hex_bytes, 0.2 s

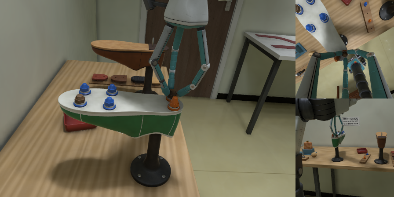R 79 236 442, 0 100 0, 87 0 49, 21, tips 0 -16 198, 17 6 200, -12 11 199. Camera 477, 5 51 86, 100 -9 0

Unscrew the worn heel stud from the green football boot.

8008007F97FD7FDC86DD68007ED80C7F280E8007F37F4801
